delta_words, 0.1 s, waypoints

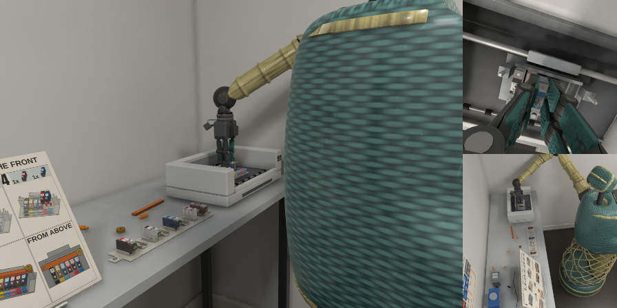R -27 297 1392, -1 100 -1, 52 1 86, 14. Base. Camera 409, 0 20 98, 100 2 0

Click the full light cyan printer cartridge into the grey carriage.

R down 6 tipaway 0 close 14 B500500500
